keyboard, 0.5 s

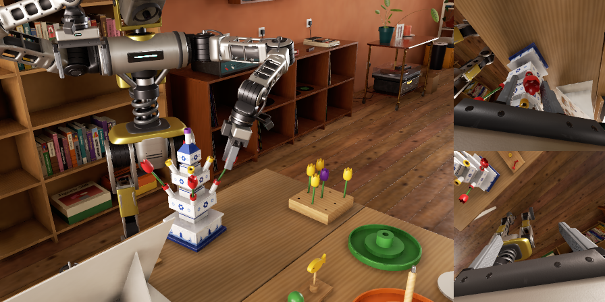R -420 269 1215, 0 100 0, -94 0 -33, 110. L -13 513 1100, -33 94 -4, 12 1 -99, 44. Base. Camera 1505, -1 40 92, 100 3 0

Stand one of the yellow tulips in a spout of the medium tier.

L> d31 r30 w1
